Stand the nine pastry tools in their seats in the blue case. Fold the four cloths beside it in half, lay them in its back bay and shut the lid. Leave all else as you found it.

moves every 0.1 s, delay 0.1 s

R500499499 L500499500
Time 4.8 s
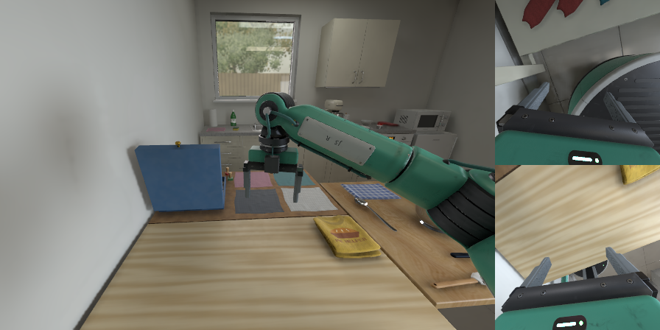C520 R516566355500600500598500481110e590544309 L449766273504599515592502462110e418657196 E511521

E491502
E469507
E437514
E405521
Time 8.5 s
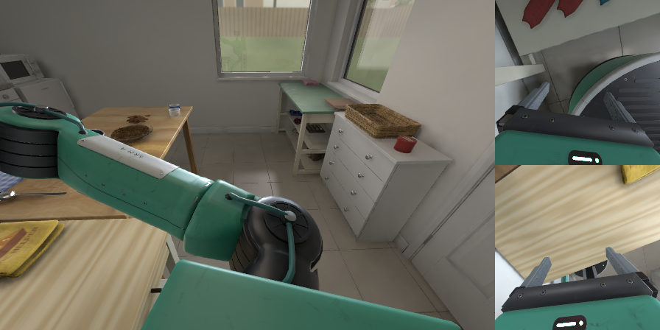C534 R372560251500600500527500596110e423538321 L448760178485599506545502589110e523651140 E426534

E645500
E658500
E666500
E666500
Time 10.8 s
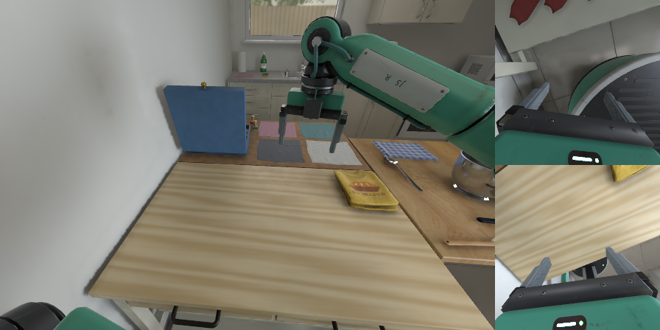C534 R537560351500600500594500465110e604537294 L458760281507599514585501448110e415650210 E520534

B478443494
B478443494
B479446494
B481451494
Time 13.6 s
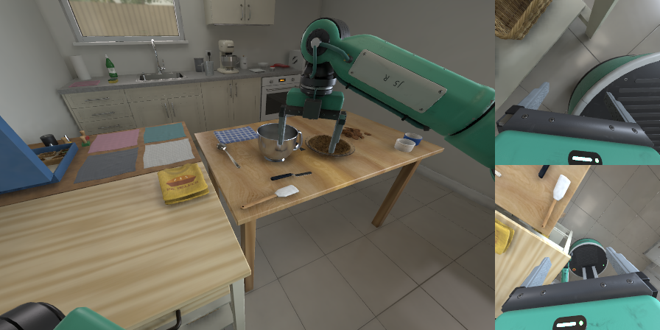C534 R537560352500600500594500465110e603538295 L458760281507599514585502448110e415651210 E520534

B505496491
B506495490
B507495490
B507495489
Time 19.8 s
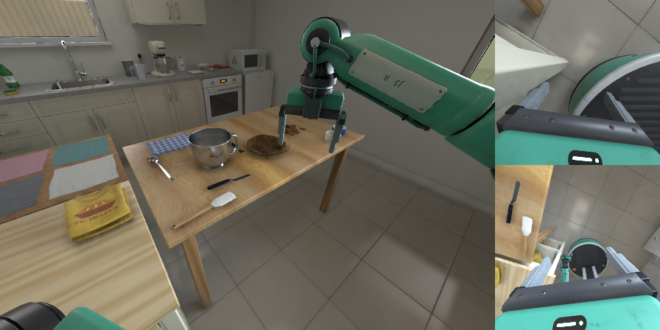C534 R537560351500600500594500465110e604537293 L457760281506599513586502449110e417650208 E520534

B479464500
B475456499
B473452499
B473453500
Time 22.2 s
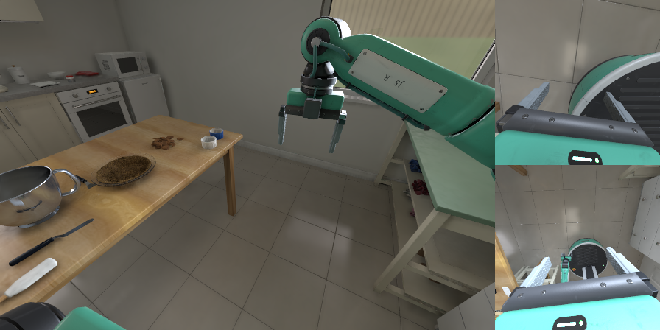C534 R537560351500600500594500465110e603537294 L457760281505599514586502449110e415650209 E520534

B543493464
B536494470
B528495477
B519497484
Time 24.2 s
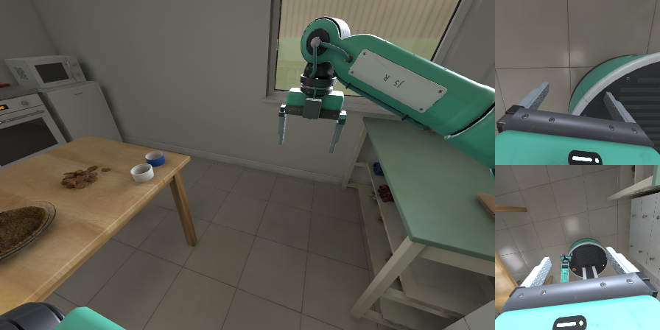C534 R537560352500600500594500465110e603538298 L457760281505599514586502449110e416651213 E520534

B560507500
B562508501
B565508501
B567508501
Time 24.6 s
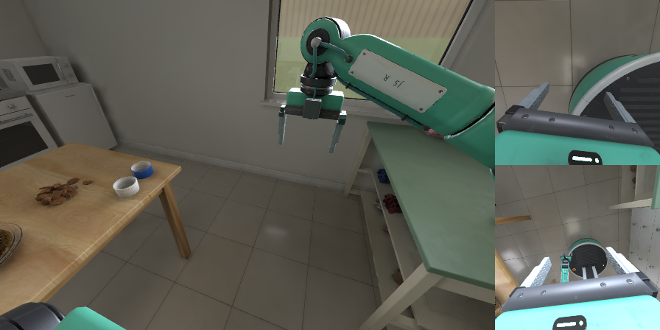C534 R537560352500600500594500465110e603538299 L457760281505599514586502449110e416651214 E520534

B569508500
B570509500
B571509501
B571509501
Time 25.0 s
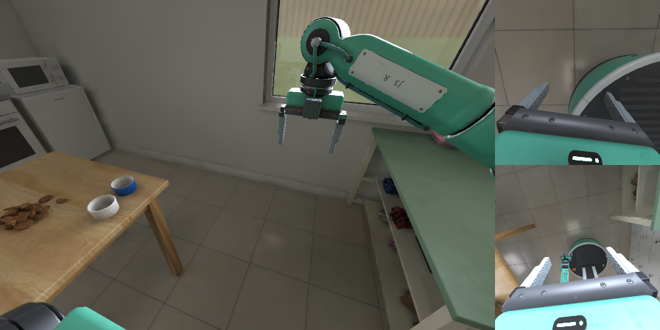C534 R537560352500600500594500465110e603538299 L457760281505599514586502449110e416651213 E520534

B571509501
B572509501
B572508501
B571508501
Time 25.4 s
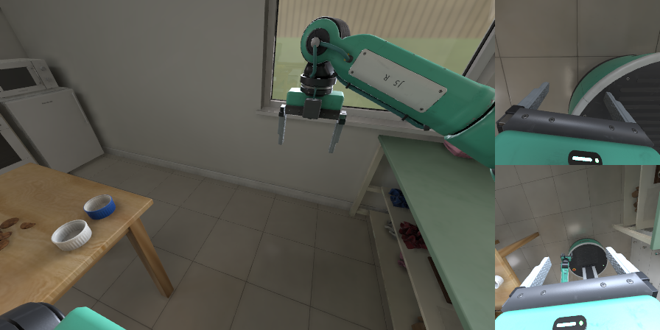C534 R537560352500600500594500465110e603538295 L457760281506599514586502449110e415651210 E520534

B569509501
B568509501
B567508501
B565508501
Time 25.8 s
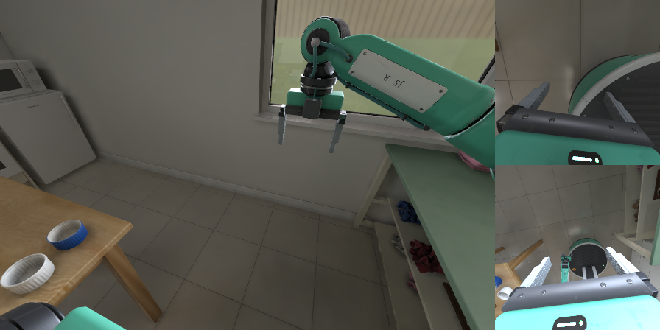C534 R537560351500600500594500465110e603538294 L457760281505599514586502449110e415650209 E520534

B563508500
B561507500
B558507501
B555507501
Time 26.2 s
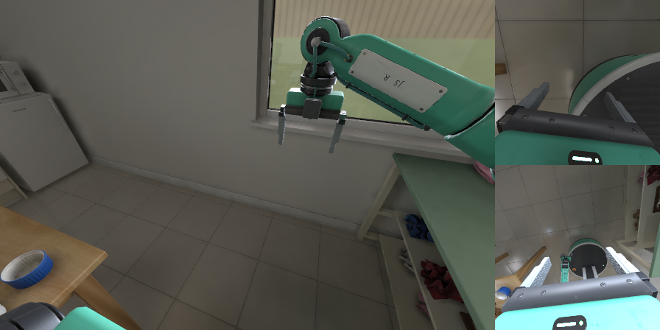C534 R537560351500600500594500465110e603537297 L457760281506599514586502449110e416650212 E520534

B552507500
B548506500
B544505501
B541505501
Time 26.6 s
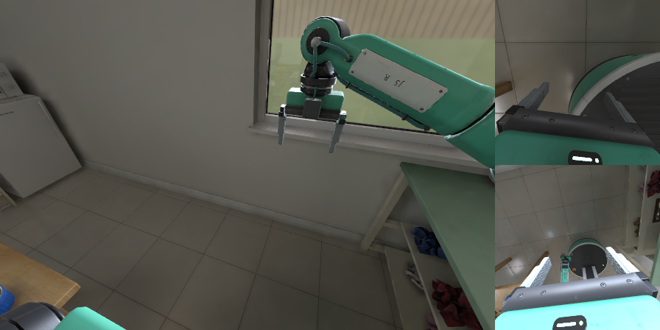C534 R537560351500600500594500465110e603537296 L457760281506599513586502449110e416650211 E520534

B537505500
B532504500
B528503501
B524503501
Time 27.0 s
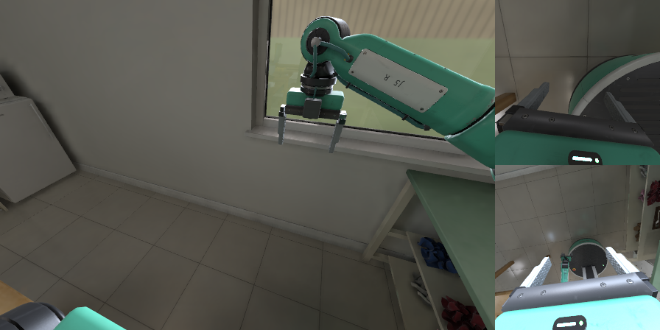C534 R537560351500600500594500465110e603537294 L457760280505599513586502449110e415650209 E520534

B519502500
B515502500
B510501500
B505501500
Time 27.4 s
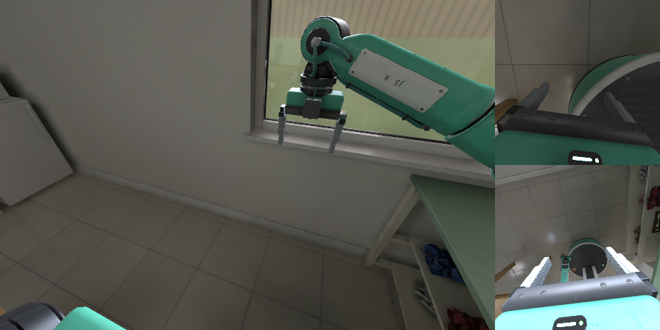C534 R537560351500600500594500465110e603537295 L457760281505599514586502449110e415650210 E520534

B502500501
B504500504
B509500509
B515500515
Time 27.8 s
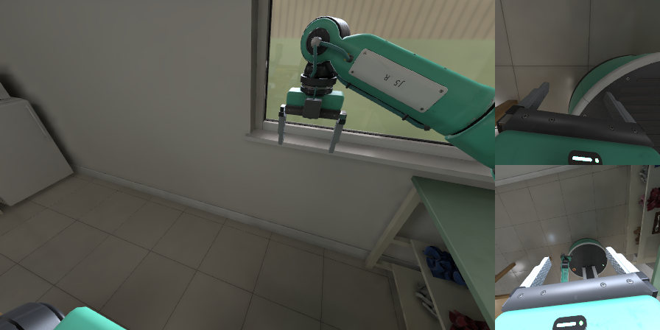C534 R537560351500600500594500465110e603538295 L457760281506599514586502449110e415651210 E520534

B520500520
B525501524
B530501529
B534501534
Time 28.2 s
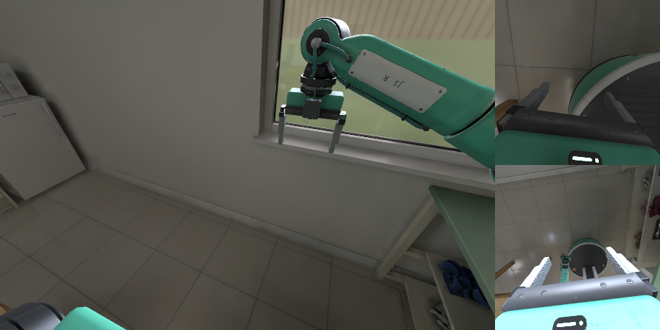C534 R537560352500600500594500465110e602538295 L457760281505599514586502449110e415651210 E520534

B538501538
B542502542
B546502546
B550502550
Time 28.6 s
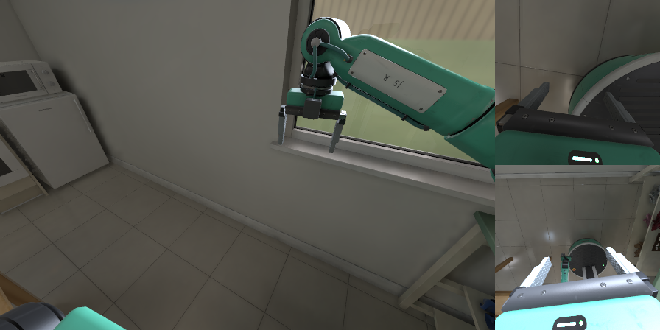C534 R537560352500600500594500465110e602538295 L457760281505599514586502449110e415651210 E520534

B553503554
B557503557
B560503559
B562503562
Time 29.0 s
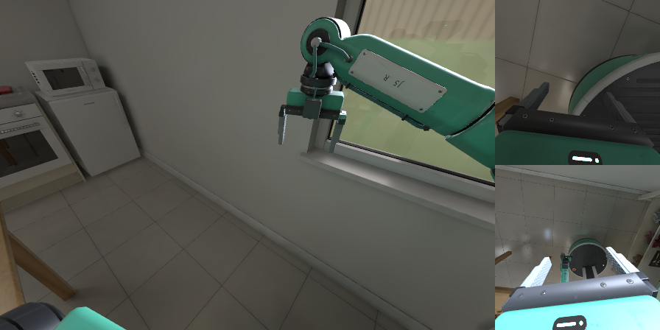C534 R537560352500600500594500465110e602538301 L457760281506599514586502449110e416651211 E520534

B564504565
B567504567
B568504568
B569505569
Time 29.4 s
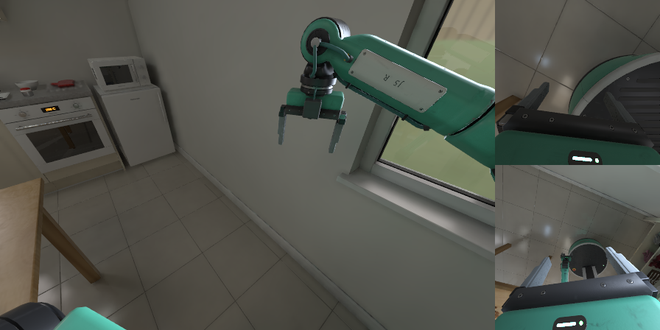C534 R537560352500600500594500465110e602538295 L457760281505599514586502449110e415651210 E520534

B570505570
B572505571
B572504572
B571504572
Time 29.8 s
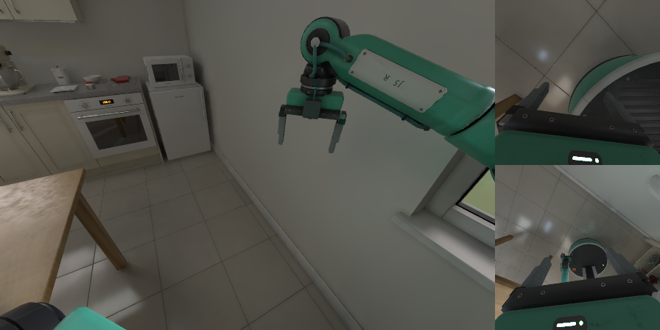C534 R537560352500600500594500465110e601538301 L457760281505599514586502449110e416651211 E520534

B570505571
B570505570
B569504569
B567504567
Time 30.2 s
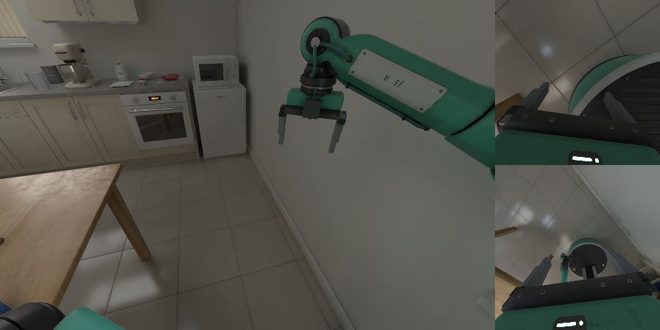C534 R537560351500600500594500465110e602537301 L457760281505599514586502449110e416650211 E520534

B565504565
B564504563
B561503561
B558503558
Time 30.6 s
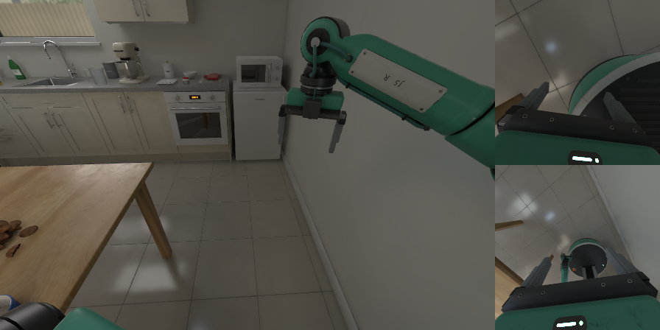C534 R537560351500600500594500465110e602537300 L457760281505599514586502449110e416650211 E520534

B555503555
B552503552
B548502549
B544502544
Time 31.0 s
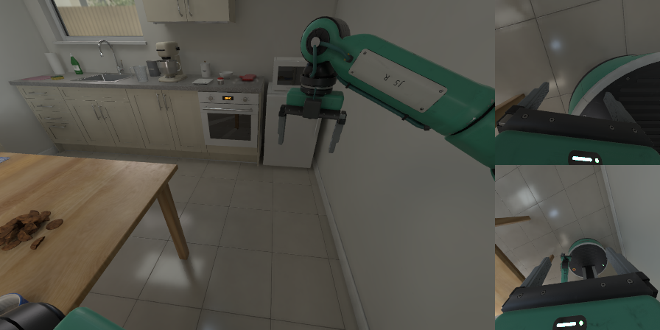C534 R537560351500600500594500465110e602537294 L456760281505599514586502449110e415650209 E520534

B540502540
B536501536
B531500531
B527500526
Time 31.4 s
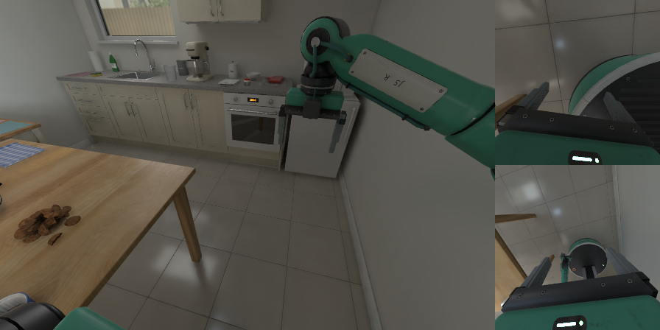C534 R537560351500600500594500465110e603537294 L457760281506599513586502449110e415650209 E520534

B522501522
B517501517
B512500512
B507500507
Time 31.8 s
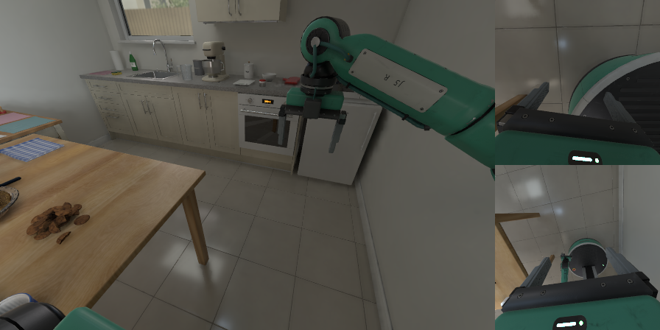C534 R537560351500600500594500465110e603537294 L457760280505599513586502449110e415650209 E520534

hold
hold
hold
B502500500
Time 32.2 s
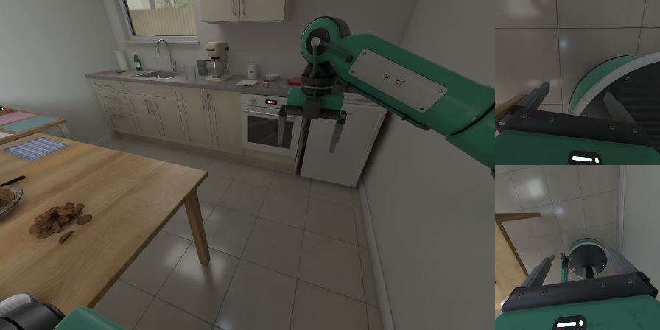C534 R537560351500600500594500465110e603537295 L457760281506599514586502449110e415650210 E520534

B506500500
B512499500
B517499501
B522499501
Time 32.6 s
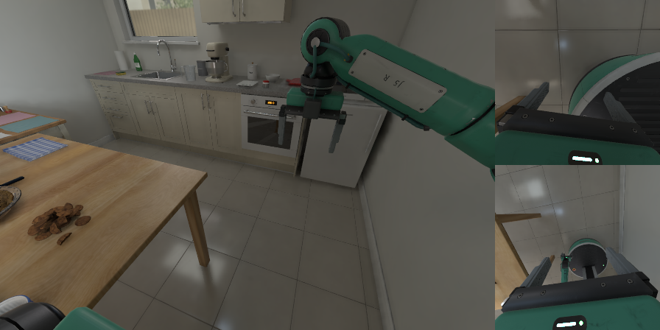C534 R537560352500600500594500465110e603538296 L457760281506599514586502449110e416651211 E520534

B528499500
B533498500
B537498501
B541498501
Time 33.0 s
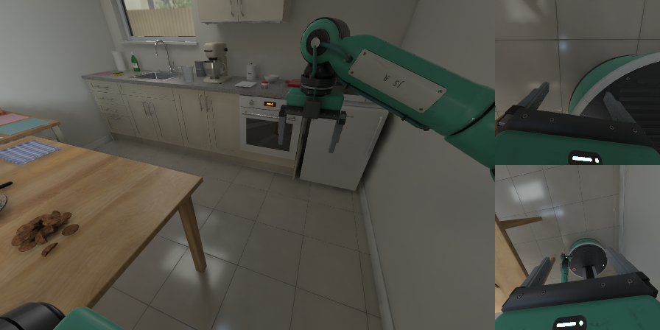C534 R537560352500600500594500465110e604538297 L457760281506599514586502449110e416651212 E520534

B546497501
B550497501
B554497501
B557497501
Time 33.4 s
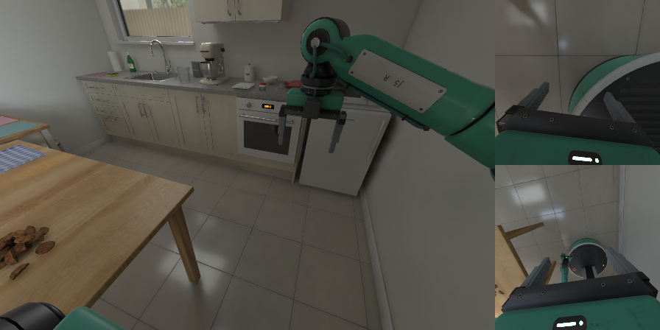C534 R537560352500600500594500465110e604538298 L457760281505599514586502449110e416651213 E520534

B560497501
B563497501
B566496501
B568496501
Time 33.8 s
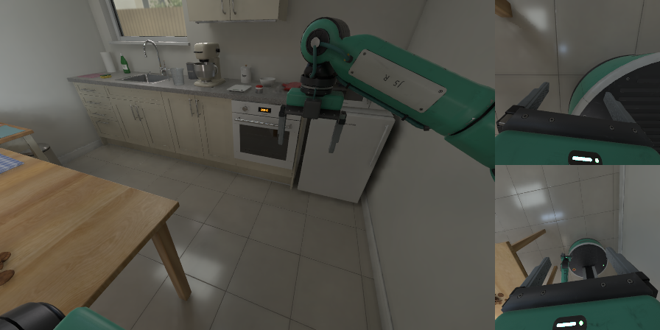C534 R537560352500600500594500465110e604538298 L457760281506599514586502449110e417651213 E520534

B569496501
B570497501
B570497501
B571496501
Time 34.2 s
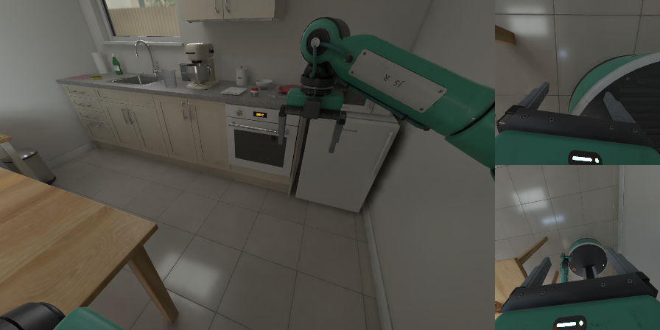C534 R537560352500600500594500465110e604538298 L457760281505599514586502449110e417651213 E520534

B571496501
B570496501
B569496501
B568496501
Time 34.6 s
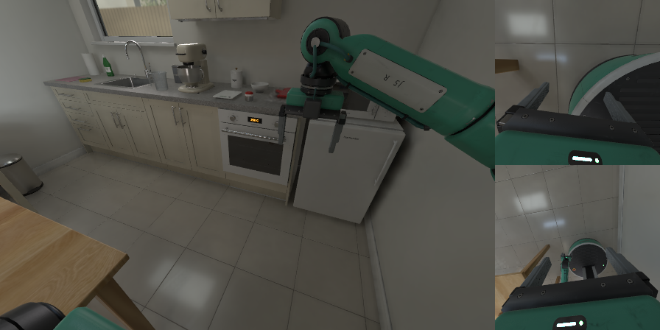C534 R537560351500600500594500465110e604537298 L457760281505599514586502449110e417650213 E520534

B566497501
B564497501
B562497501
B559497501
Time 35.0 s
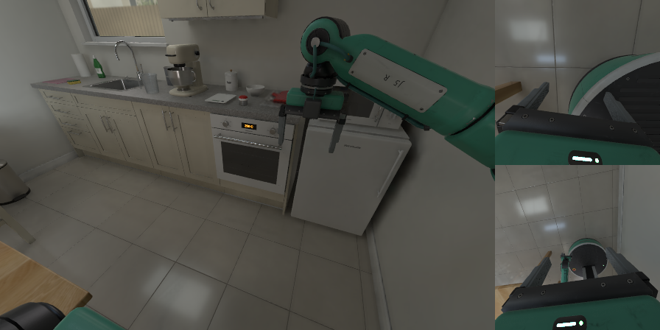C534 R537560351500600500594500465110e603537294 L457760281505599514586502449110e415650209 E520534

B556497501
B552497501
B548497501
B543498501
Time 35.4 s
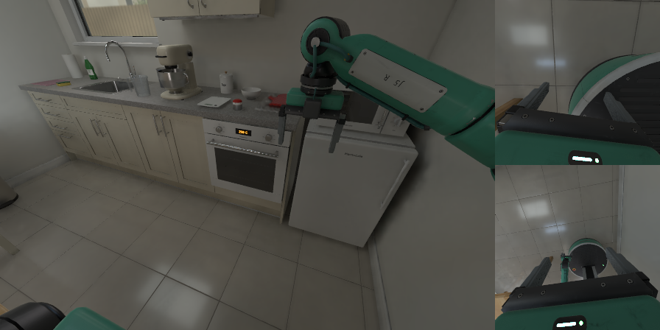C534 R537560351500600500594500465110e603537296 L457760281505599513586502449110e416650211 E520534

B539498501
B535498500
B530498500
B524499501
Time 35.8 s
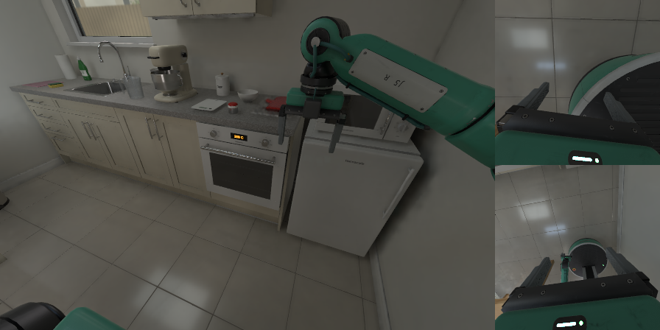C534 R537560351500600500594500465110e603537296 L457760281505599514586502449110e416650210 E520534

B519499501
B514499500
B509500500
hold
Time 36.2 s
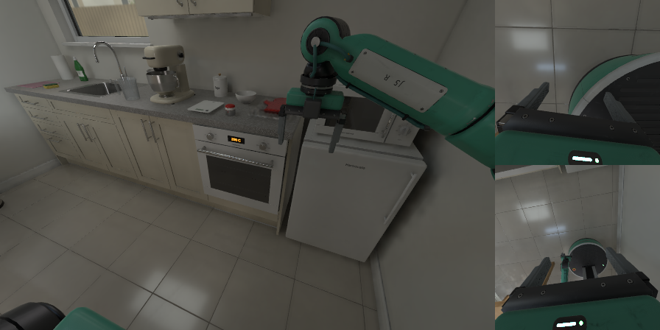C534 R537560351500600500594500465110e603537295 L457760281505599514586502449110e415650209 E520534

B503500503
B507500507
B512500512
B517500517
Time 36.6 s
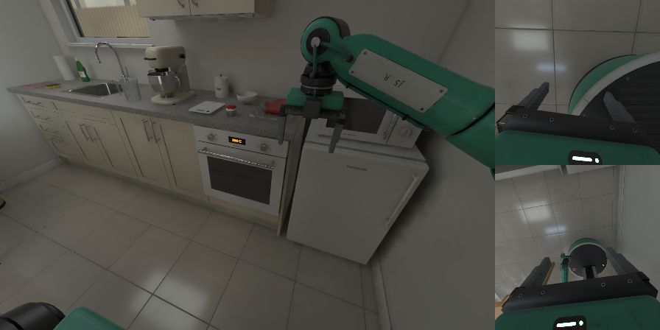C534 R537559352500600500594500465110e603538297 L457760282506599514586502449110e416651211 E520534

B523500523
B528501528
B532501532
B536501537
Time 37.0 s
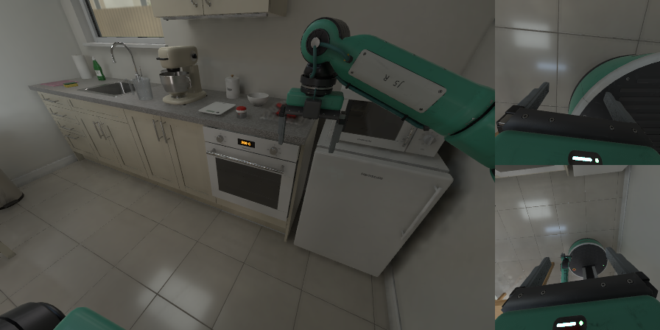C534 R537560352500600500594500465110e602538298 L457760281505599514586502449110e416651211 E520534

B540501542
B544502546
B548502549
B552503553
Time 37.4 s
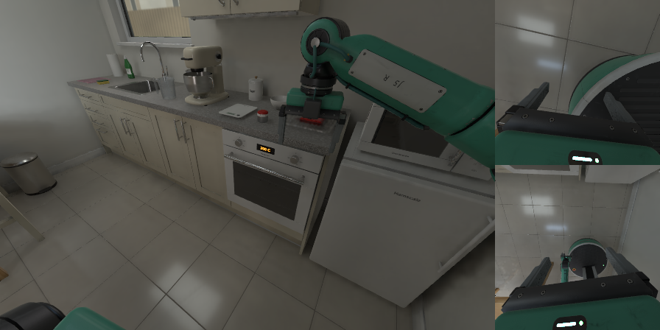C534 R537560352500600500594500465110e602538300 L457760281505599514586502449110e416651211 E520534

B556503557
B559503560
B561503562
B563504565
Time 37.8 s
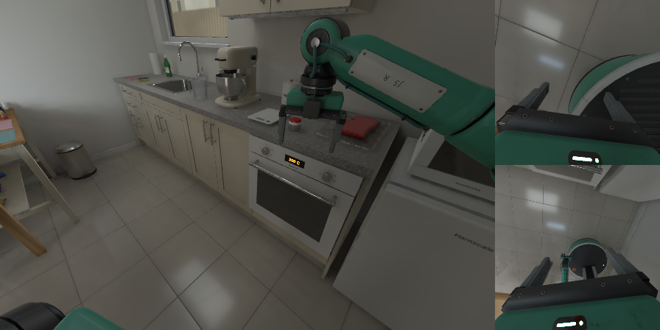C534 R537560352500600500594500465110e602538295 L457760281505599514586502449110e415651210 E520534

B566504567
B568504569
B569505571
B570505572
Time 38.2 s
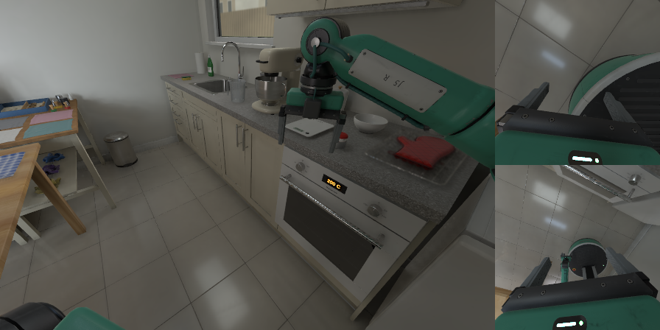C534 R537560352500600500594500465110e601538301 L456760281505599514586502449110e416651211 E520534

B571505573
B571505573
B571505573
B571504572
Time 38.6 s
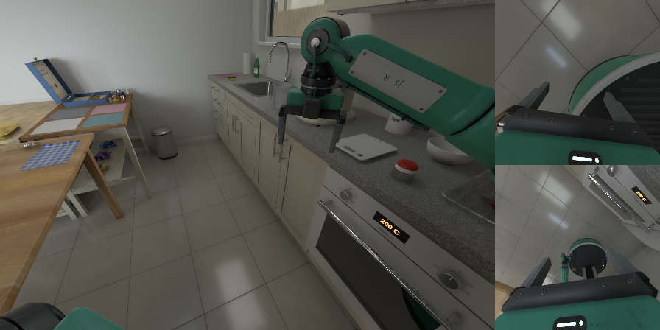C534 R537560352500600500594500465110e601538301 L456760281505599514586502449110e416650211 E520534

B571504572
B569505571
B568505570
B566504568
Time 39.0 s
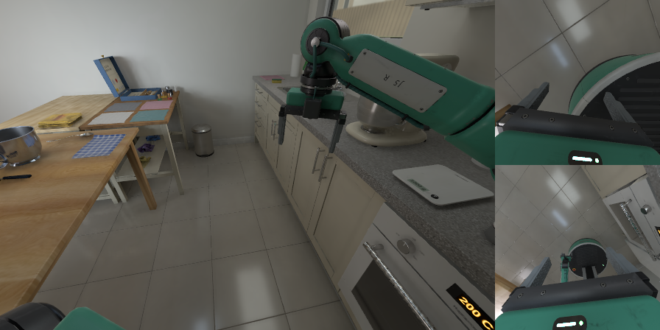C534 R537560351499600500594500465110e602537295 L456760281505599514586502449110e415650209 E520534

B564504566
B562504563
B559503560
B556503557
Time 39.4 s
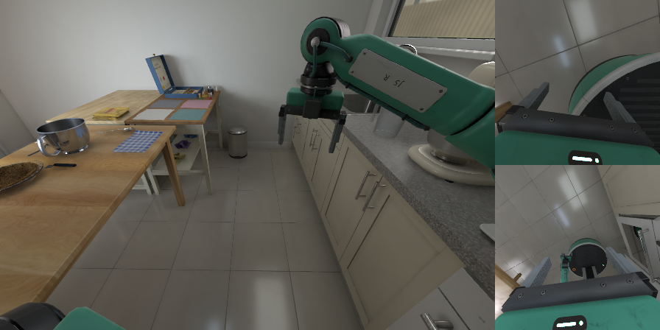C534 R537560351500600500594500465110e602537300 L456760281505599514586502449110e416650210 E520534

B552503554
B549502550
B545502546
B541501542
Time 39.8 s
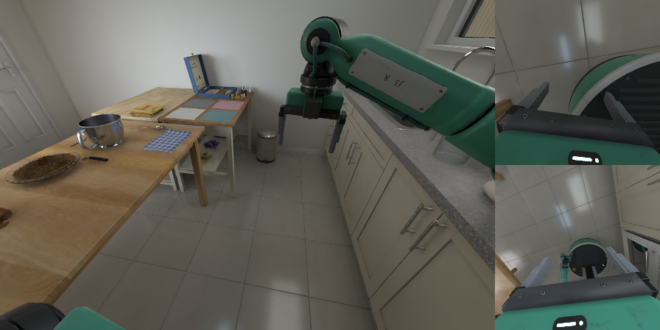C534 R537560351500600500594500465110e602537298 L457760281506599514586502449110e416650210 E520534

B537501538
B532501533
B527501528
B523501524
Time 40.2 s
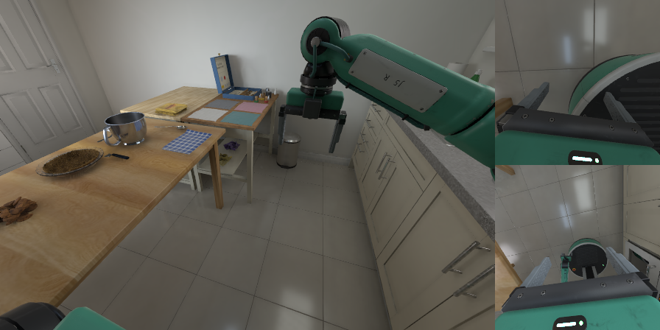C534 R537560351500600500594500465110e602537296 L457760280505599513586502449110e415650209 E520534

B519500519
B513500513
B508500508
hold
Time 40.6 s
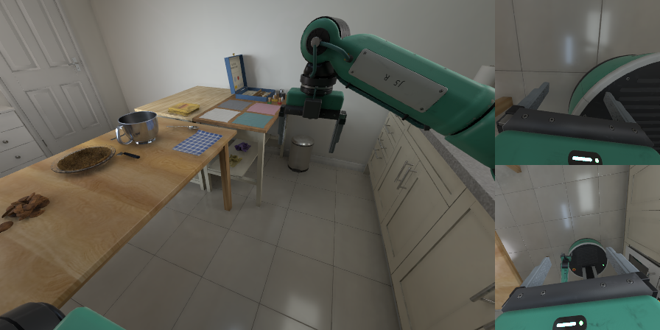C534 R537560351500600500594500465110e602537294 L457760280505599513586502449110e415650209 E520534

B503500501
B507500500
B512499500
B517499499
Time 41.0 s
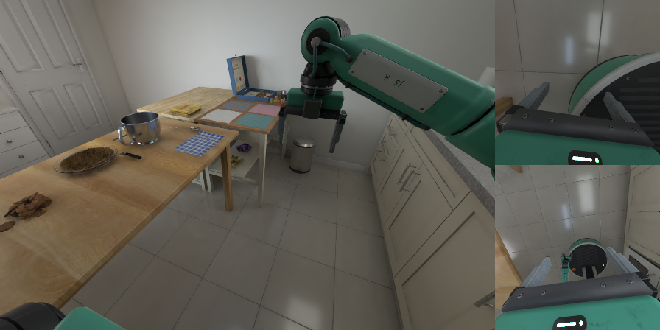C534 R537559352500600500594500465110e603538295 L457760281506599514586502449110e415651210 E520534

B523499500
B528498500
B532498500
B536498499
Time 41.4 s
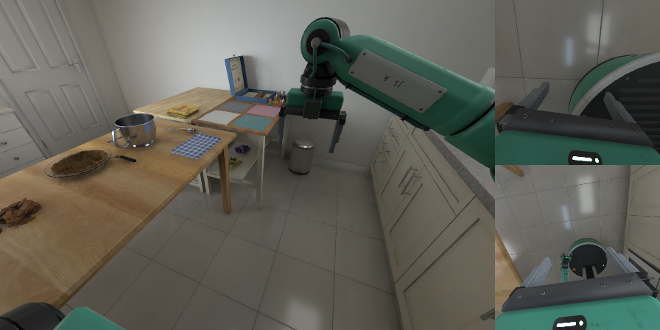C534 R537560352500600500594500465110e604538297 L457760281506599514586502449110e416651212 E520534

B541498499
B545497500
B549497500
B553497500
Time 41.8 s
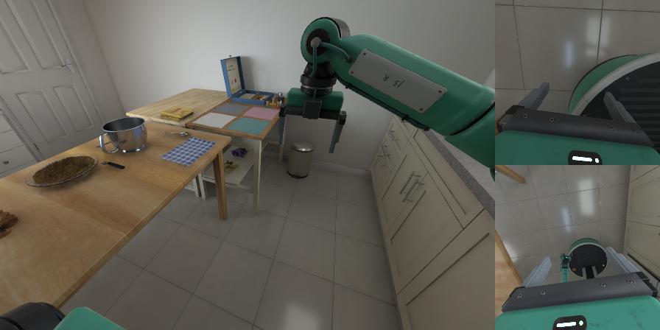C534 R537560352500600500594500465110e604538297 L457760281506599514586502449110e417651213 E520534

B556497499
B559497499
B561496500
B564496500
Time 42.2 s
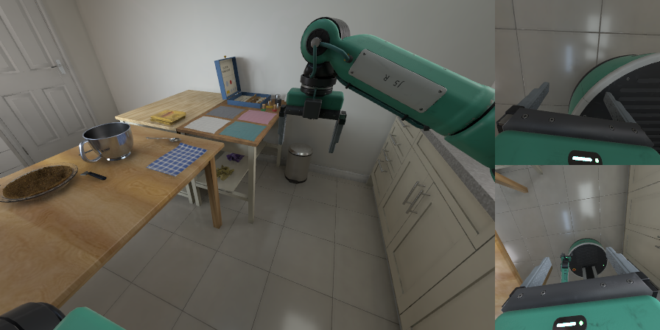C534 R537560352500600500594500465110e603538295 L457760281506599514586502449110e415651210 E520534

B566496499
B568496499
B569496500
B570496500
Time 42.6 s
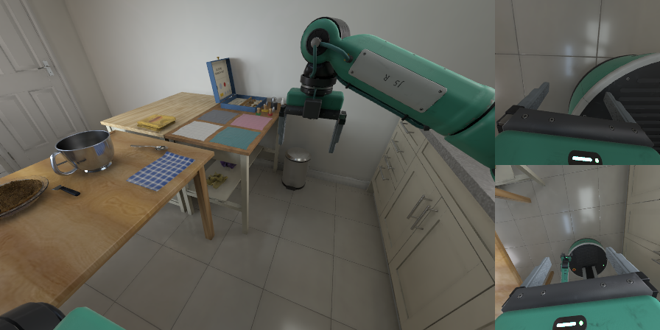C534 R537560352500600500594500465110e604538298 L457760281506599514586502449110e417651213 E520534

B571496499
B572496499
B572496500
B571496500
